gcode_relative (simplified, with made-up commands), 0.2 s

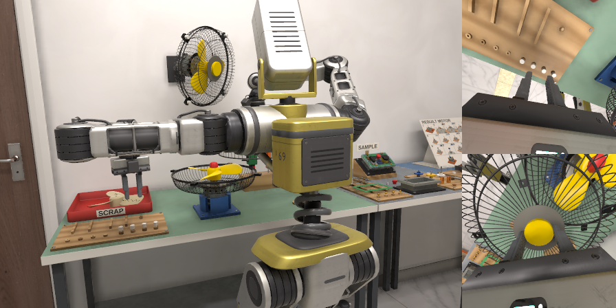R 382 -83 272, 0 0 -100, 65 76 -1, 54. L 339 389 129, 0 -1 -100, 12 -99 1, 29. Base. Camera -711 476 407, 91 -37 -16, -38 -92 -4

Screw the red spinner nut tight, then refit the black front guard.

T1 G91 G1 X6.7 Y43.6 Z0.4 A0.0 B-0.1 C-0.3 S43.9
T2 G91 G1 X-7.1 Y27.5 Z-30.9 A0.1 B-0.3 C1.5 S28.9
